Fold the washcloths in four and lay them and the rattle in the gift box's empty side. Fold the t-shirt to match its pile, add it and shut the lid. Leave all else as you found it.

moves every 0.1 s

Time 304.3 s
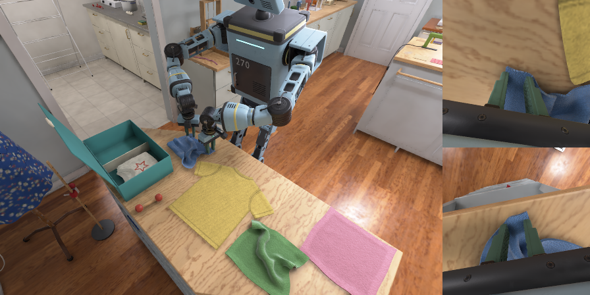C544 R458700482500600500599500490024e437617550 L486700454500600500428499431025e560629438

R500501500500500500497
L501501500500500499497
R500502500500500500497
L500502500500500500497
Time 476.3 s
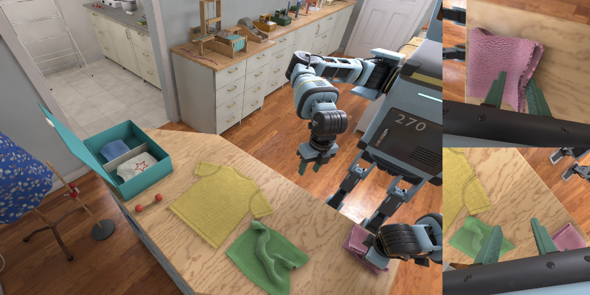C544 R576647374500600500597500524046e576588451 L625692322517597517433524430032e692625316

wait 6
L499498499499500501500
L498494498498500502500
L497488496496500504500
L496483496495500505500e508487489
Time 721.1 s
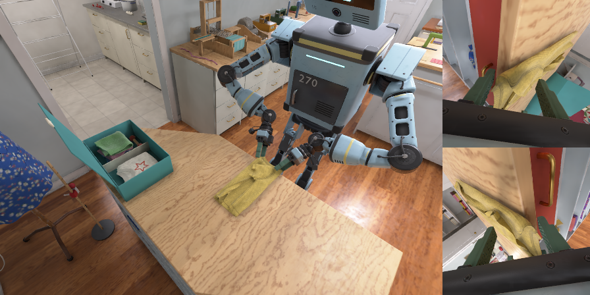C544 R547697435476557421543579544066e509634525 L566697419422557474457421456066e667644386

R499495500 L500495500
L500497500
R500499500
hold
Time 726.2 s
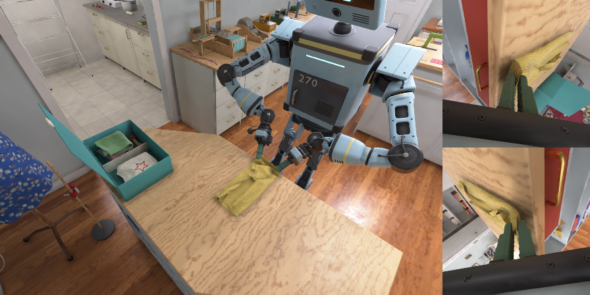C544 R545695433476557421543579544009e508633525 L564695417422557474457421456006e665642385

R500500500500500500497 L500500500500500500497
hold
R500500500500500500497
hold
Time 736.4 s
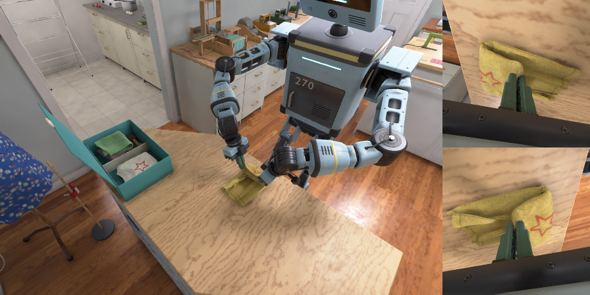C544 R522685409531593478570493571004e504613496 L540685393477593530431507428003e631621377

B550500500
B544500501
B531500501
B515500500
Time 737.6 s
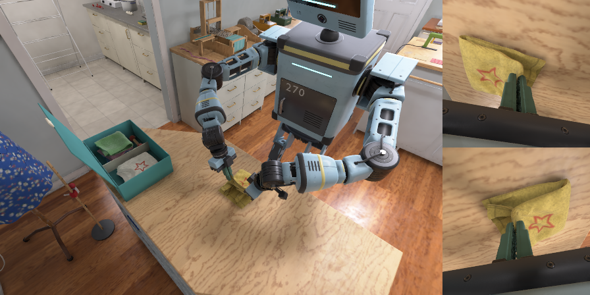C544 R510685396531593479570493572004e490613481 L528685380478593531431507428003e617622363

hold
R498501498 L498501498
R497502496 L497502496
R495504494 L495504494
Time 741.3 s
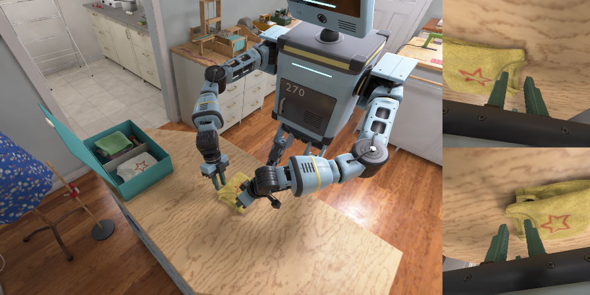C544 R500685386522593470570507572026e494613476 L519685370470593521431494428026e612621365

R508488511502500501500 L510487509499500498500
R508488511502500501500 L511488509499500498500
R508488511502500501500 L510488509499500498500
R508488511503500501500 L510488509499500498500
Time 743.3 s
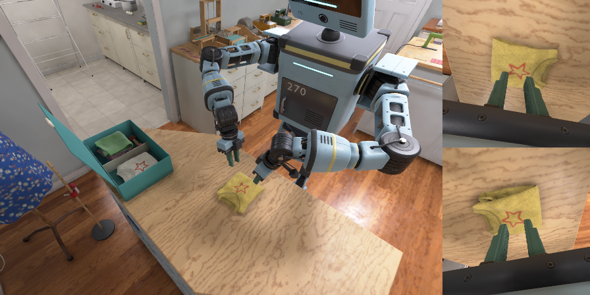C544 R516669405517596480570503572026e491597489 L537669386479596516430497428026e625609362

R504496504 B454500501
B456500501
B466500500
B483500500
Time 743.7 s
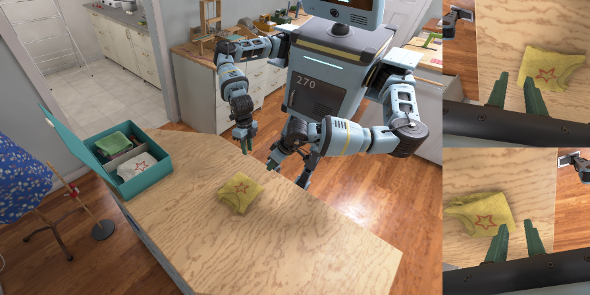C544 R529668419516596479570504572026e503597502 L551668400478596515431496428026e638609375

hold
hold
hold
hold
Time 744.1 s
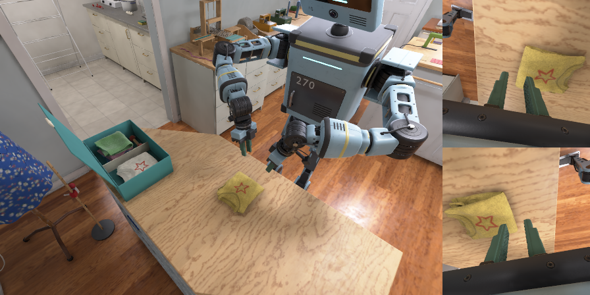C544 R528669418516596479570504572026e504597503 L550669398479596516431497428026e638609376

hold
hold
hold
hold
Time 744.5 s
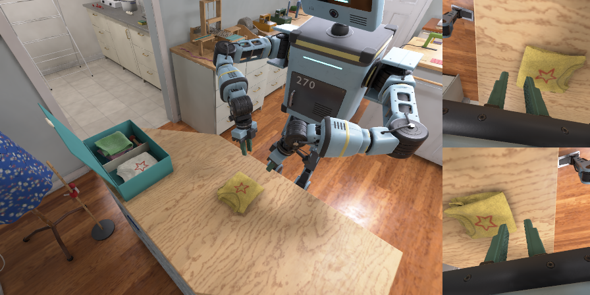C544 R528668418516596479570504572026e504597503 L550668399479596516431497428026e638609376

hold
R498504496 L497504498
R495509492 L492509494
R492515487 L487515490
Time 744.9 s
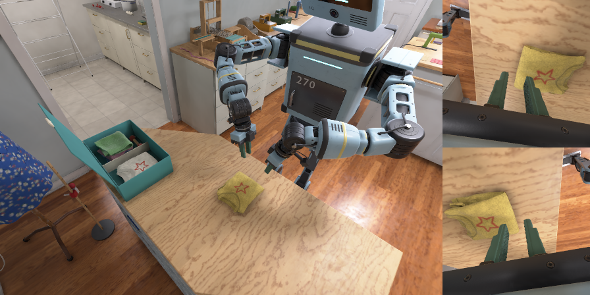C544 R527671416516596479569504572026e505599501 L548671397479596516431497428026e637610376

R490518483 L483518488
R489520482 L482520488
R489520482 L482520488
R489520481 L482520488499500500500
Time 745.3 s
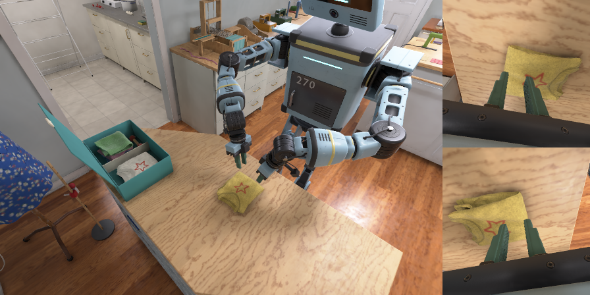C544 R522680408517596480569503572026e509606494 L540680392479596516431497428026e629615381

R489520481 L482520488
R489520482 L482520488
R490521483 L483520488
R493524488 L489523492
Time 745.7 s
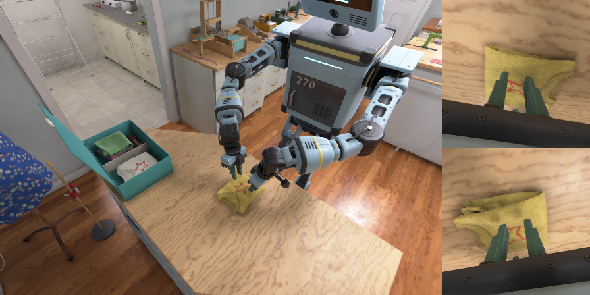C544 R517689400517596479569503572026e516614486 L532689387479597516430497428026e620620388

R496526495 L495526495
R497522498e510511493 L499523497
R498516498 L499516499
R499508499 L499508499
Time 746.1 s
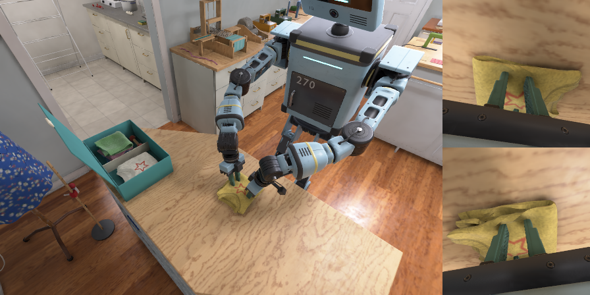C544 R516697399516596479570504572026e522620482 L531697386479596516431496428026e616625393

hold
hold
hold
hold
R503501503 L502501502
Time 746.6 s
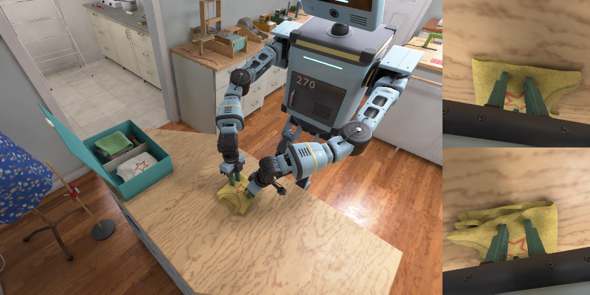C544 R516698399516596479570504572026e522620482 L531698386479597516431496428026e616626394

R506501506 L505501505
R509501510 L508501509e511497490
R511501512 L511501511
R512501513 L511500512
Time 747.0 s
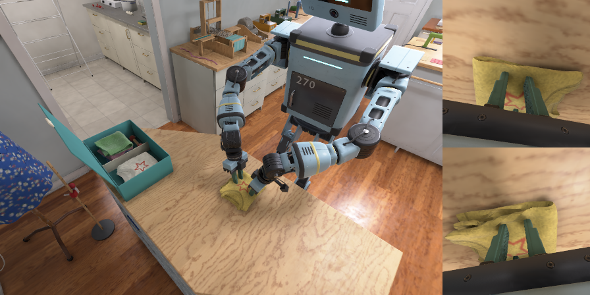C544 R520698403516596479570504572026e517619486 L535698390479597515431496428026e621625390

R512501514 L511500512
R512501514 L511500512
R512501514 L511501513
R512500513 L511501512
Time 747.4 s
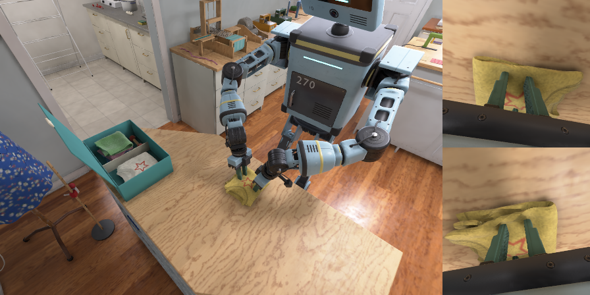C544 R525698409516596479570504572026e513617491 L540698395479597515431496428026e626625386

R512501513e493493507 L512501512
R512501513 L511501512
R512500514 L511500512
R512501514 L511501512
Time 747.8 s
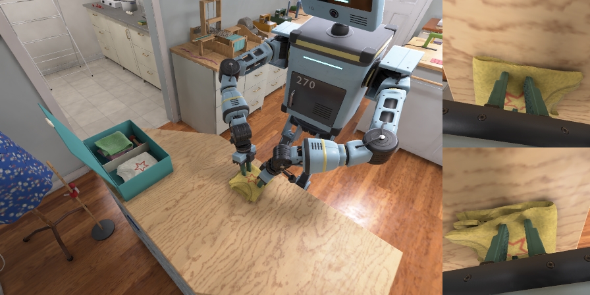C544 R530698414516596479570504572026e510614494 L545698401479597515431496428026e631625383

R512501513 L511501512e508497495
R512501513 L511501513
R512501514 L511500512
R512501514 L511501512
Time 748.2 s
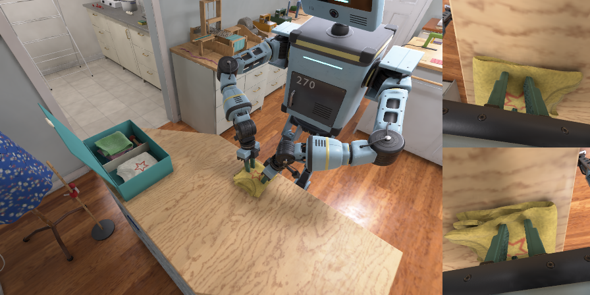C544 R535698419516596479570504572026e508613498 L550698406479597515431496428026e634624381

R512500513 L511501512
R513500513e497494503 L512501512
R512501514 L511501512
R512501514 L511501512
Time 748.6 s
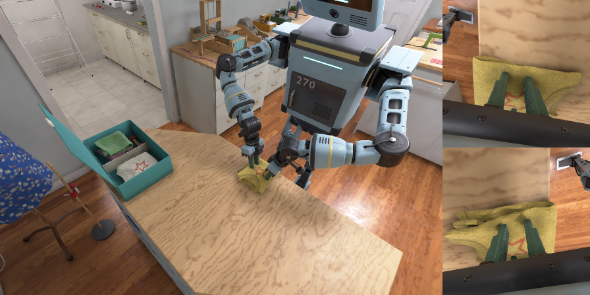C544 R541698425516596479570504572026e506610500 L555698411479597515431496428026e638624379

R511500512 L510501512
R510500510 L509501510
R507501507 L506501506
R504501504 L503501503
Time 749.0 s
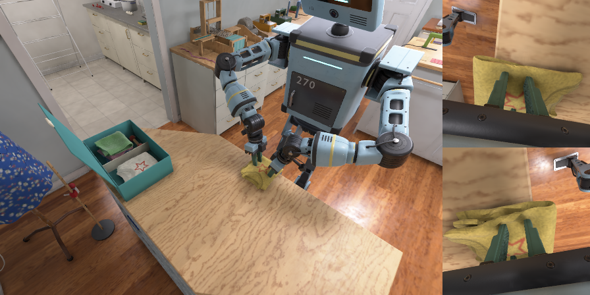C544 R545698429516596479570504572026e505610501 L559698415479597515431496428026e640625378

hold
hold
hold
R500494500 L501494501
R500487501 L501487501e501490497
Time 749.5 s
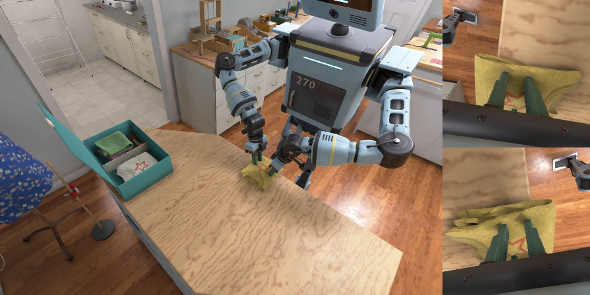C544 R545696429516597479570504572026e505609501 L559696415479597516431497428026e640624378

R500478501 L501478501
R500474501499500501500 L502474503499500501500
R503480504496500505500e497481504 L505480504495500504500
R506488508492500509500e497483504 L507488506491500508500
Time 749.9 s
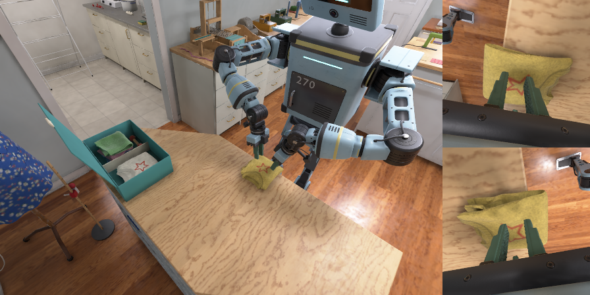C544 R545687430511596475569511571026e504602503 L561687416475596510431489428026e642619376

R508491509490500510500e497488505 L508490508489500509500
R508490509489500510500 L509490508488500509500
R507490509489500511500 L508490508488500510500
R507492510490500511500 L508492509489500510500
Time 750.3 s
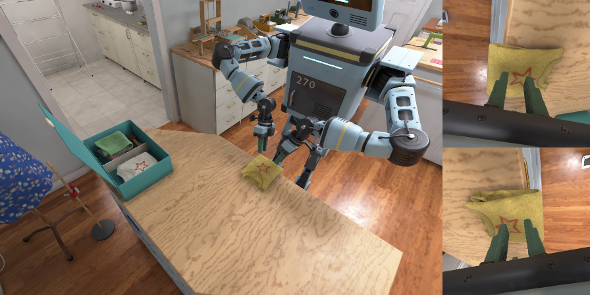C544 R548683434497592461566531568026e503599505 L564683419461592495434469432026e646617375

R509496511490500510500 L510496510489500510500
R511500512489500510500 L512501512488500510500
R513506514488500511500 L514506514488500510500
R515509515489500511500e507524489 L514509515489500510500e496519506
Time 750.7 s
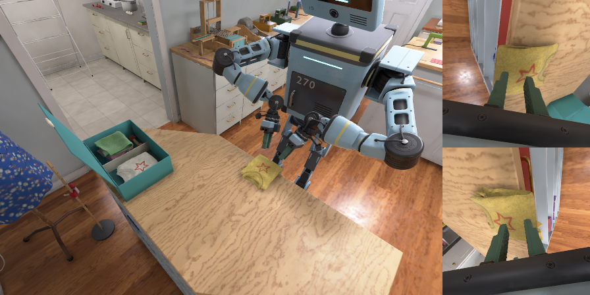C544 R554684441480581445558555560026e503606505 L571684425446581479442445440026e647623376

R515509515489500510500e510526486 L514510516489500510500
R514510514489500510500e512529487 L513510515489501510500
R511516510490500509500 L510516511490501509500
R507520506491500508500e512537498 L506520507491500508500
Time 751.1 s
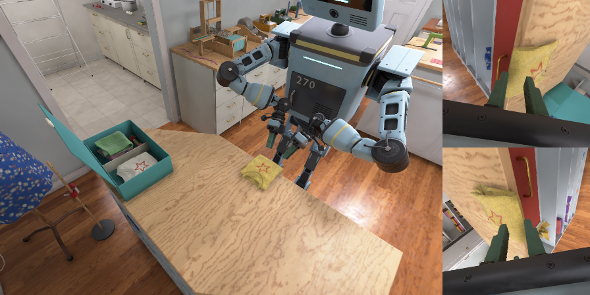C544 R560689446469568434549571551026e508618499 L576690431435568468451429450026e645633380

R503520503493500506500e508537507 L503520503493500506500
R501514501495500504500e505529511 L501515501495500504500
R500508501e502516507 L501508501497500502500
Re501504502
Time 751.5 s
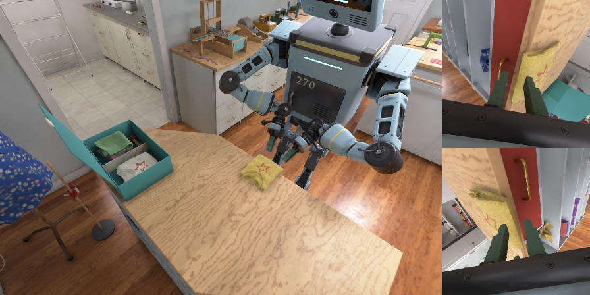C544 R560695446466562430545576546026e510631502 L576695432431562463455423454026e644640383

hold
hold
R500501500500500500540 L500501500501500500540
hold
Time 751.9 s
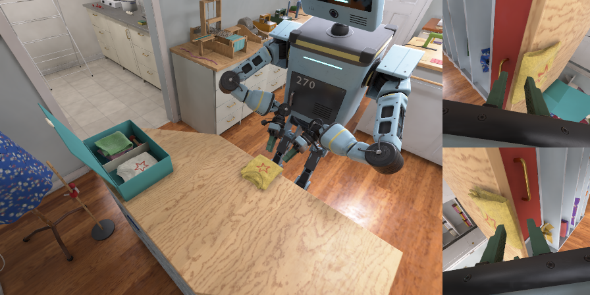C544 R560695446466562430545577546041e510631502 L576695432431562464455424454036e645640383

L500500500500500500500
hold
hold
hold
L499500499
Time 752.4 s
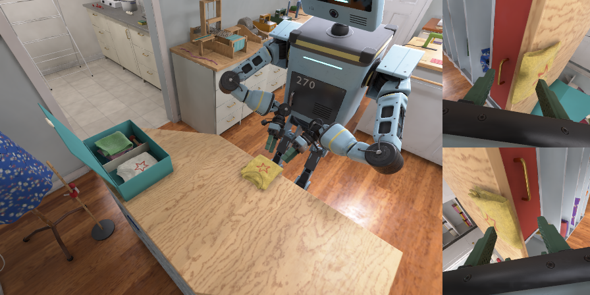C544 R560695446466562430545577546066e510631502 L576695432431562464455423454066e645640383

R499501498 L498501498
R496503496 L497503496
R494505494 L495506493
R493507492 L493507492
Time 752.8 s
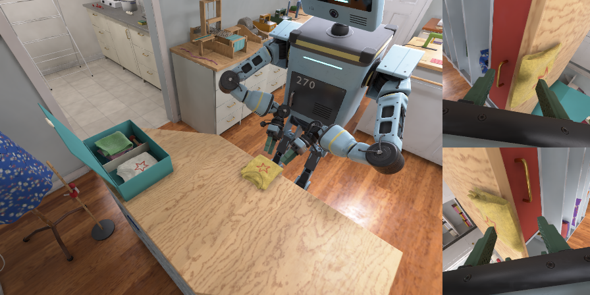C544 R559696445466562430545577546066e510631503 L575696430431562464455423454066e645639383

R492507492 L492507491
R492507492 L492506491
R491505491 L492505491
R491503491 L492503491
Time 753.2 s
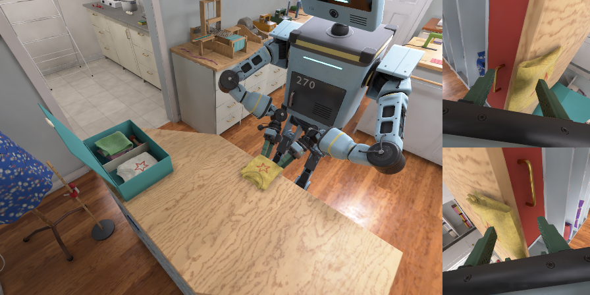C544 R555699441466562430545577546066e510630503 L571699426431562463455423454066e645639382

R491502491 L491502491e497494498
R491501490 L491501490e496493498
R492500491 L491500491
R493499492 L493499492
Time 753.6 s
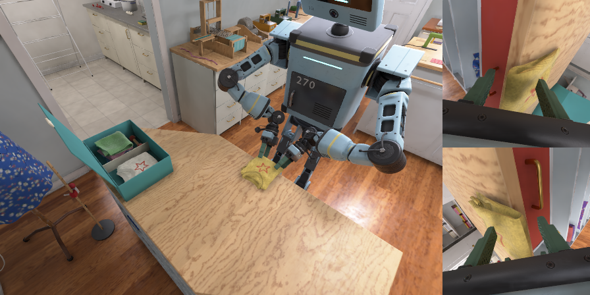C544 R550699436466562430545577546066e509628504 L567699421431562464455423454066e644636381

R496496495 L496496496
R499494499e499493497 L499494499
Re500495497 L500496500
R500499500
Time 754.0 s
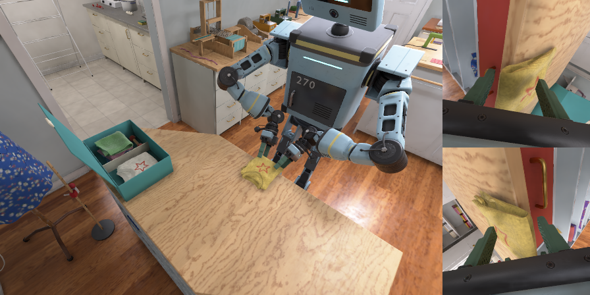C544 R550698436466562430545577546066e508626503 L566698421431562464455423454066e644635381

hold
hold
R497500500 L497500500
R495500500 L495500500
hold
